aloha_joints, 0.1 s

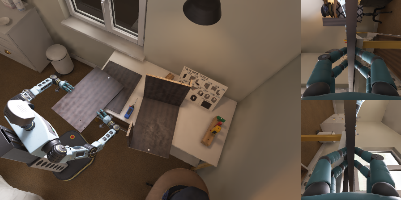R joints 28 16 -31 46 123 -82 -113, 481 -38 762, -4 100 1, 0 -1 100, 8, tips 18 -12 130, 19 12 131, -19 12 131, -19 -12 131. L joints 2 36 0 58 129 -92 -114, 422 297 763, 31 -95 0, 0 0 -100, 8, tips 19 12 130, 19 -12 131, -19 -12 131, -19 13 131. Torso joints 637. Base. Camera 303 -702 2448, 33 24 -91, 73 -68 8
[0.032, 0.631, 0.000, 1.015, 2.255, -1.604, -1.988, 0.08, 0.019, 0.012, 0.130, 0.019, -0.012, 0.131, -0.019, -0.012, 0.131, -0.019, 0.013, 0.131, 0.493, 0.274, -0.544, 0.809, 2.143, -1.431, -1.969, 0.07, 0.018, -0.012, 0.130, 0.019, 0.012, 0.131, -0.019, 0.012, 0.131, -0.019, -0.012, 0.131, 0.637, 0.000, 0.000, 0.000]

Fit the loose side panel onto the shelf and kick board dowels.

[0.027, 0.633, 0.003, 1.023, 2.257, -1.602, -1.985, 0.00, 0.019, -0.024, 0.103, 0.019, 0.036, 0.082, -0.019, 0.036, 0.083, -0.019, -0.037, 0.081, 0.488, 0.280, -0.543, 0.825, 2.144, -1.428, -1.960, 0.00, 0.018, 0.024, 0.103, 0.019, -0.036, 0.082, -0.019, -0.037, 0.081, -0.019, 0.037, 0.081, 0.637, 0.000, 0.000, 0.000]
